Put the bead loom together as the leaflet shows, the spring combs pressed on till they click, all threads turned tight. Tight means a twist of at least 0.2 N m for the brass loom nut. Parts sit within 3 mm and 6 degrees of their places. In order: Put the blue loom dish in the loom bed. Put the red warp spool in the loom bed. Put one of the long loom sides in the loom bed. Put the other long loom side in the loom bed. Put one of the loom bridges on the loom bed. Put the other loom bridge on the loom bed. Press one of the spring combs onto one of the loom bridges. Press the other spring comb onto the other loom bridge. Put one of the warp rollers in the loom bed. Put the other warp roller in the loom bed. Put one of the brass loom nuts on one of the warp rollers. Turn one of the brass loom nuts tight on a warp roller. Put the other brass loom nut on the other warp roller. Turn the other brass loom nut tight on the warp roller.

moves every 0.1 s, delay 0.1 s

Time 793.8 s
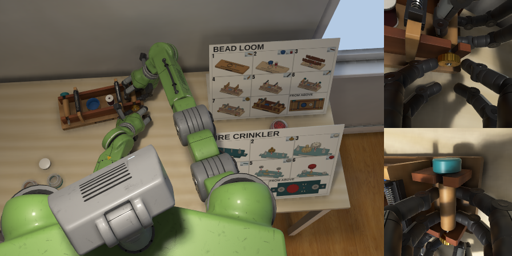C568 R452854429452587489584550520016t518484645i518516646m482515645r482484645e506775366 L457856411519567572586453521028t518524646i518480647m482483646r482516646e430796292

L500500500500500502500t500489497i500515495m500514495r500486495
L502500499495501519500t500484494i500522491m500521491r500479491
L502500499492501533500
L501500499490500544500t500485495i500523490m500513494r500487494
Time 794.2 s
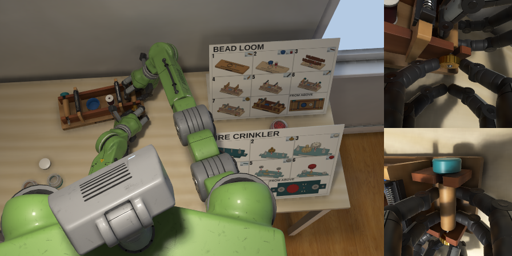C568 R452854429452587489584550520016t518484645i518516646m482515645r482484645e506775366 L456856411513570570590462521021t518520645i518483646m482494642r482506642e431794295

L500500500488499551500t500486495
L500499500488499552500
L501499500488499550500
L501499499490500541500t500493498i500512496m500506497r500494497
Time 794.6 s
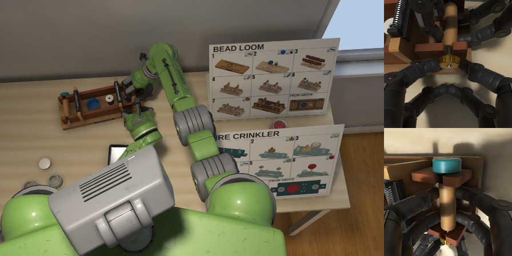C568 R452854429451587489584550520016t518484645i518516646m482515645r482484645e506775366 L455857411463572559593530522021t519519646i518483646m482494643r482505642e442793312

L501498499493500530500t500501500i500501500m500501500r500499500
L500498499496500518500i500499500m500499500r500501500
Lt500502500m500499500r500501500
Lt500502500i500499500m500498500r500502500
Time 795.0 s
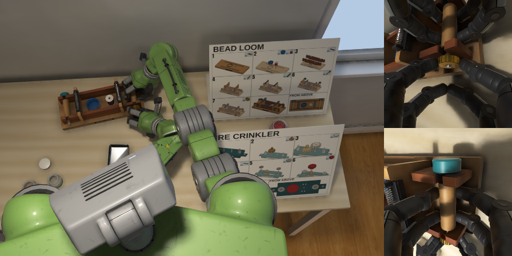C568 R452854429451587489584550520016t518484645i518516646m482515645r482484645e506775366 L454856411438558553575564518025t519521646i518480647m482493643r482507643e450793319

Lt500502500i500498500m500498500r500502500
hold
L500500500m500494501r500506501
Lt500499500m500489502r500511502
Lt500499501i500499500m500489503r500511503
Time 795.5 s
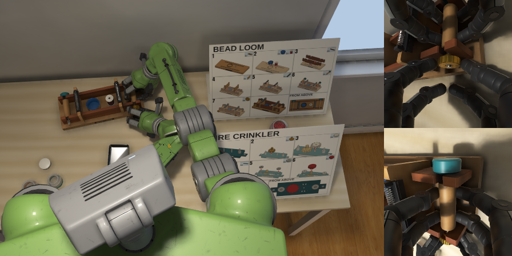C568 R452854429451587489584550520016t518484645i518516646m482515645r482484645e506775366 L454856411438558553575564518029t519523646i518478647m482488644r482512644e450793319

Lt500500501m500492502r500508502
Lr500505501
Lm500497501r500503501
hold
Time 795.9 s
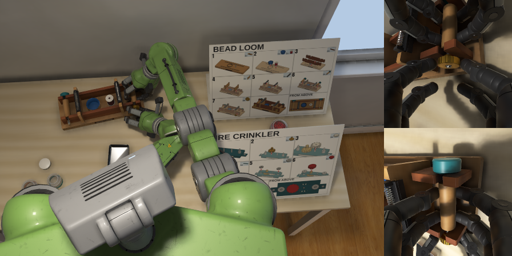C568 R452854429451587489584550520016t518484645i518516646m482515645r482484645e506775366 L454856411438558553575564518029t519523647i518478647m482477647r482523647e450793319

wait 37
L499500499501499494500
L499500499503499485500
L499500499506499472500
L499500499509500462500
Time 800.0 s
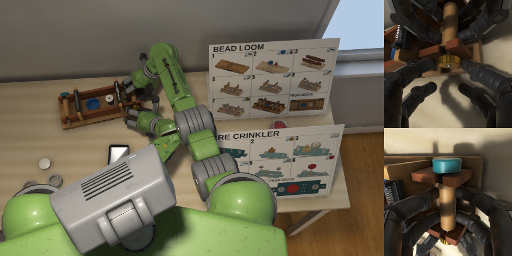C568 R452854429451587489584550520016t518484645i518516646m482515645r482484645e506775366 L455857411450567555586547521030t519523647i518477647m482477647r482523647e445793314

L499500499512500453500
L499500499513500449500t500497500i500503500m500503500r500497500
L500499499513500450500t500495500i500505500m500506500r500495500
L500498500512500455500t500495500i500505500r500495500
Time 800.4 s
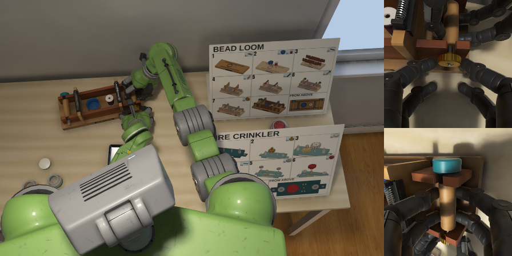C568 R452854429452587489584550520016t518484645i518516646m482515645r482484645e506775366 L456857411500575566595479523026t519521647i518480647m482480647r482520647e432794298

L499498500510500466500t500498499i500502499m500503499r500497499
L499498500507500478500t500492497i500510496m500509496r500491496
L500500500502500495500t500486494i500519492m500517492r500483492
L500500500498500510500t500484494i500522491m500518492r500482492
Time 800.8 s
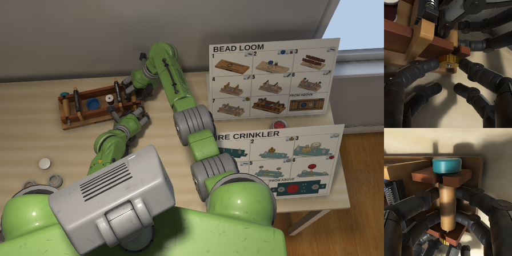C568 R452854429451587489584550520016t518484645i518516646m482515645r482484645e506775366 L456856411523565573583448520022t519520647i518482646m482490643r482510643e430795292

L501501499493500526500t500489496i500514495m500505498r500495498
L501501499490500538500t500494498i500508498m500495503r500505503
L500501499488500547500t500493498i500509497m500497502r500503502
L500500500487500552500t500491497i500512496m500501500r500499500
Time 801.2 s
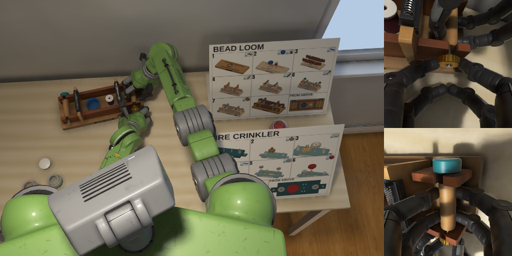C568 R452854429452587489584550520016t518484645i518516646m482515645r482484645e506775366 L456857411489576564597494523022t519520646i518482646m482491643r482509643e434792301

L500499500488500551500t500489496i500514494m500504498r500496498
L501499500489499546500t500491497i500512496
L501498499491499535500t500497499i500504499m500499500r500501500
L501498499494500522500t500501500i500499500m500497501r500503501
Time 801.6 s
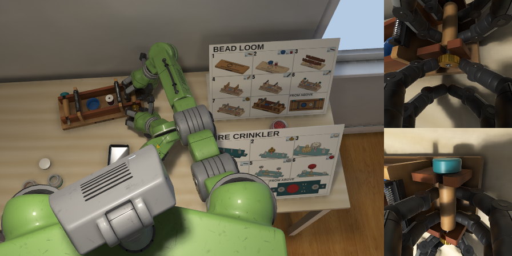C568 R452854429451587489584550520016t518484645i518516646m482515645r482484645e506775366 L454856411443563554581556520022t519520646i518481646m482493642r482507642e448792317

L499499499499500505500t500502500i500499500m500497501r500503501
L499500499503500490500t500502500i500498500m500496501r500504501
L498500499506500473500t500502500i500498500m500496501r500504501
L499500499509500461500t500502500
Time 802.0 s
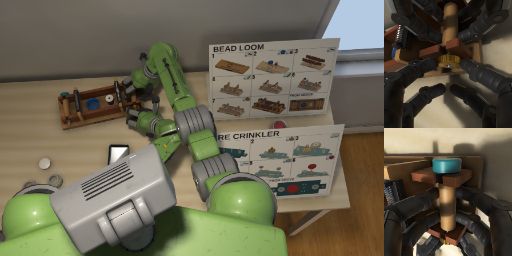C568 R452854429451587489584550520016t518484645i518516646m482515645r482484645e506775366 L455856411450567555586547521028t519523647i518479646m482489643r482511643e445792314

L499500499511500453500t500501500m500494501r500506501
L500500499513500449500t500497500i500503500m500496503r500504503
L500499499513500449500t500495500i500505500
L500498500512500454500t500495500
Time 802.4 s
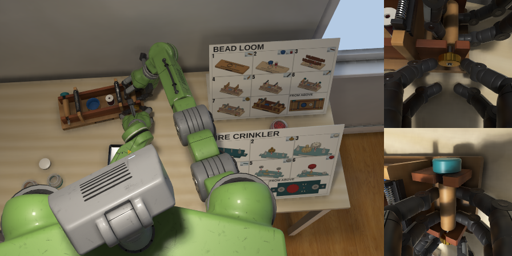C568 R452854429452587489584550520016t518484645i518516646m482515645r482484645e506775366 L456857411500575566595479523025t519521647i518480647m482484646r482517646e432793298

L499498501510500466500t500497499i500504499m500503499r500498499
L499498501507499478500t500491496i500512495m500512495r500489495
L500499500502500495500t500486494i500521491m500519491r500481492e500498499
Re501505498 L500500499498500510500i500518492m500514494r500486494
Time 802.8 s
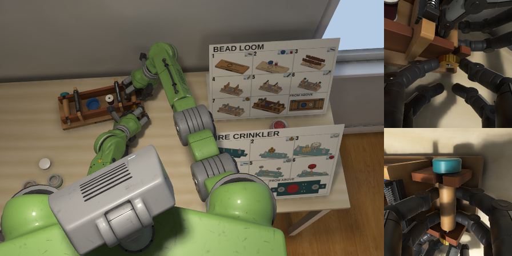C568 R452854429451587489584550520016t518484645i518516645m482515645r482484645e506775367 L456856411523565573583448521022t519520646i518482646m482494642r482507642e430794292

L501500499494501526500t500489496i500515494m500505498r500495498
L501501499491500538500t500488495i500518493m500506497r500494497
L500500500488500548500t499490496i500515494m500505498r500496498
L500500500487499552500t499488496i500518493m500507497r500493497
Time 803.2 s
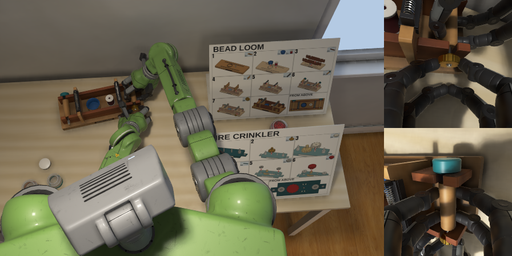C568 R452854429451587489584550520016t518484645i518516646m482515645r482484645e506776366 L456857411489576565597495523021t519519646i518482646m482494642r482506642e434791301

L500499500488499551500t499486495i500520492m500509496r500491496
L501499499489500546500t500489496i500516494m500507497r500493497
L501498499491500535500t500496499i500505498m500502499r500498499
L500498499494500523500t500501500i500499500m500499500r500501500
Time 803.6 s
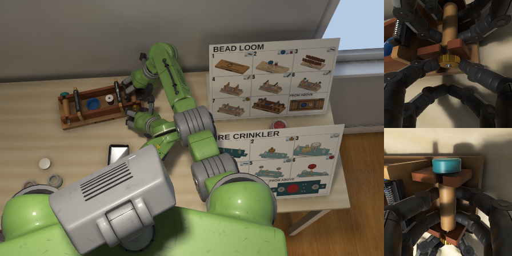C568 R452854429451587489584550520016t518484645i518516646m482515645r482484645e506776366 L454856411444563554581556519022t519520646i518482646m482494642r482507642e448791317

L500499499497500512500t500502500i500499500m500498500r500502500
Lt500502500i500499500m500498500r500502500
Lt500502500i500498500m500498500r500502500
Lm500498500r500502500
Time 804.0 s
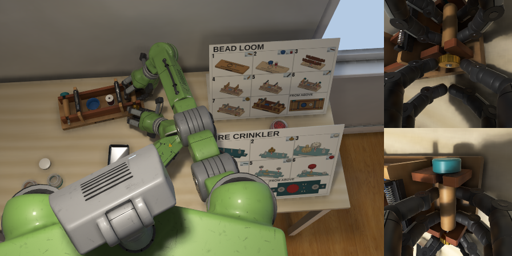C568 R452854429451587489584550520016t518484645i518516646m482515645r482484645e506776366 L454856410437557553574565518027t519523646i518480646m482492642r482509642e451791320

L499499500500500498500m500498501r500502501
L499499500502499492500t500499500i500499500m500490502r500509502
L499500500504499483500i500499500m500489503r500510503
L499501499506500474500m500490503r500509503
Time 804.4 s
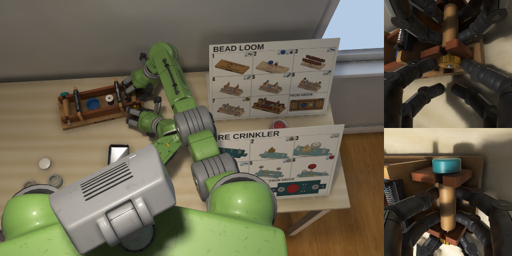C568 R452854429451587489584550520016t518484645i518516645m482515645r482484645e506776366 L454856411444563553581555520029t519523646i518478646m482484644r482516644e448791317

L499500499508500467500m500494502r500506502
L499500499510500461500i500499500
L500499500510500459500t500501500
L500499499510500460500
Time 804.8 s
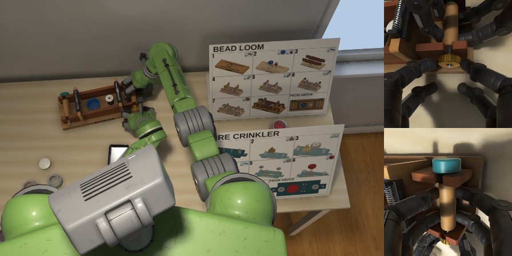C568 R452854429451587489584550520016t518484645i518516646m482515645r482484645e506776366 L455857411481576562597505524030t519523646i518477646m482478646r482522646e436791304

L500499500510500463500m500499500
L499500500509500469500
L499499500507500476500t500498500i500502500m500502500r500498500
L500500499504500487500t500496500i500504500m500504500r500496500
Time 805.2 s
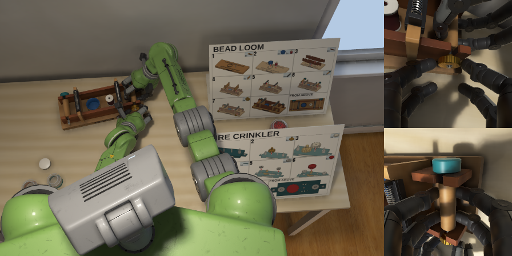C568 R452854429451587489584550520016t518484645i518516646m482515645r482484645e506776366 L456856411514570571589460522030t519523646i518477646m482478646r482522646e431792294

hold
Lt500501500i500504500m500504500r500496500
Li500504500m500504500r500496500
Lt500499500i500501500m500500501r500501500
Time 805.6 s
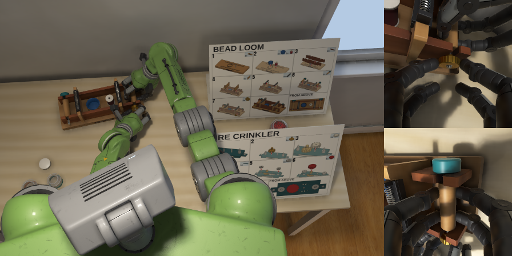C568 R452854429451587489584550520016t518484645i518516646m482515645r482484645e506776366 L456856411516568571587456522026t519522646i518481647m482483646r482517646e431792294

L500500500t500485495i500518493m500517493r500483493
Lt500473488i500535481m500534481r500467481
Lt500466481i500545469m500541470r500459471
Li500544470m500531477r500469478
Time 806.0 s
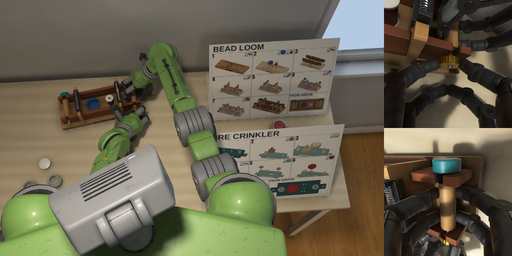C568 R452854429451587489584550520016t518484645i518516646m482515645r482484645e506776366 L456856411516568571587456522020t519519645i518483646m482495641r482505641e431792294

Lt500466481i500545469m500531477r500468478
hold
Lt500467482
hold
L500499499499500503500
L500499499498500508500
L500500499497500512500
L500500499496500515500
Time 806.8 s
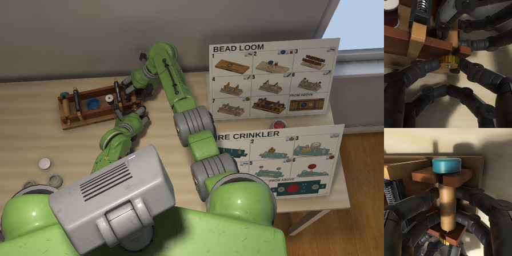C568 R452854429451587489584550520016t518484645i518516646m482515645r482484645e506776366 L456856411512570570590463522020t519519645i518483646m482495641r482504641e431792295

L500500499495500519500
L500500499495500521500
L500500499495500522500
L500500499494500523500
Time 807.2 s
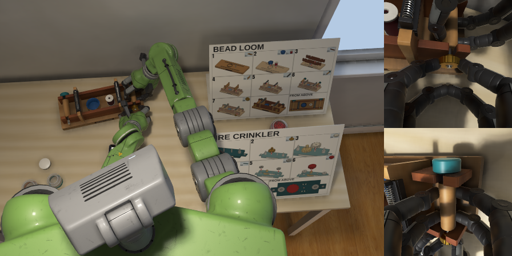C568 R452854429451587489584550520016t518484645i518516646m482515645r482484645e506776366 L456856411493575566597489523020t519519645i518483646m482495641r482504641e434791301

L500500500494500523500
L500501500494500521500
L500501499495500519500
L500501499496500517500
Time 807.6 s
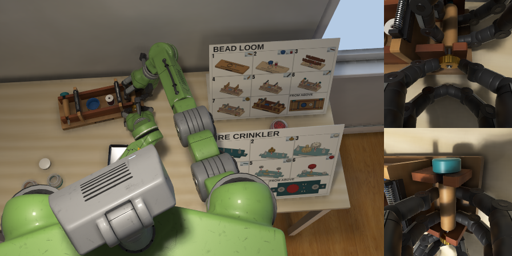C568 R452854429451587489584550520016t518484645i518516646m482515645r482484645e506776366 L455856411469574560595521523020t519519645i518483646m482495641r482504641e439791308

L500501500496500515500
L500500499497499511500
L500500499498499506500
L500500500499500502500
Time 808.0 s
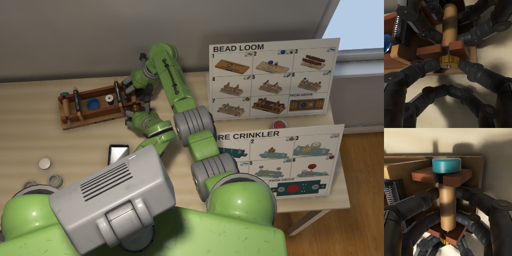C568 R452854429451587489584550520016t518484645i518516646m482515645r482484645e506776366 L455856411455569557589539522020t519519645i518483646m482495641r482504641e443791313

hold
L499500499
hold
hold
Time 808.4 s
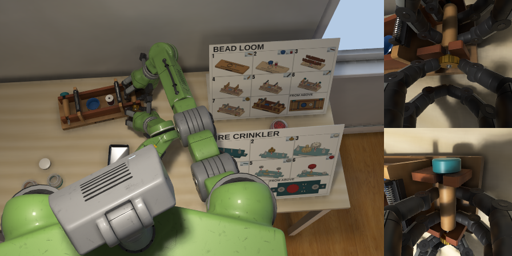C568 R452854429451587489584550520016t518484645i518516646m482515645r482484645e506776366 L455856411455569556589540521020t519519645i518483646m482495641r482504641e443791313

Lt499474488i501537479m500525484r500475484
Lt500491497i500514495m500509496r500491496
Lt500501500i500500501m500500501r500500501
Lt500501500i500499500m500499500r500501500
Lt500501499i500499499m500499499r500501499
Lt500501500i500498499m500499499r500501499
Lt500501500r500501500
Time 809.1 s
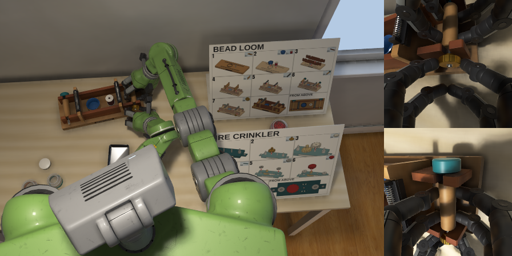C568 R452854429451587489584550520016t518484645i518516646m482515645r482484645e506776366 L454857411455569556589540521026t519522646i518480646m482492642r482507642e443791313

Lt500501500r500501500
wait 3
L501500500503500488500i500498500m500491502r500509502
L501500499506501476500t500499501i500498501m500488504r500512504
L500499499508501470500t499499501m500489504r500511504
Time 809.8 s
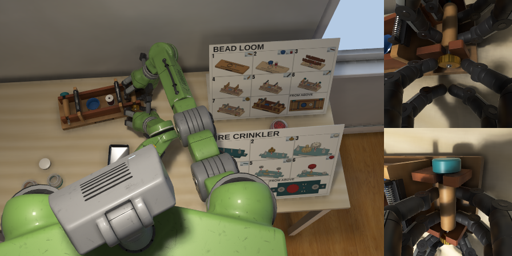C568 R452854429451587489584550520016t518484645i518516645m482515645r482484645e506776366 L455857411462572558593530522029t519523646i518479646m482488643r482512643e439791309

L500498499508500471500t499500501i500501501m500498503r500503503
L500498500505500481500t500496500i500505500m500502501r500498501
Lt500495500i500505500m500504500r500496500
L501499500t500495500i500506500m500504500r500496500
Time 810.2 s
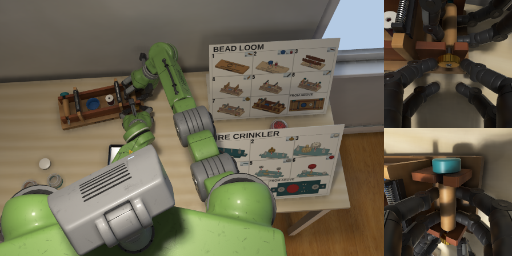C568 R452854429451587489584550520016t518484645i518516646m482515645r482484645e506776366 L456856411487576564597497523025t519521647i518480647m482483647r482518646e434791301

Lt500494498i500511496m500510497r500491497
Lt500481491i500530485m500527486r500474486
Lt500470483i500544472m500538474r500462474
Lm500530479r500470480
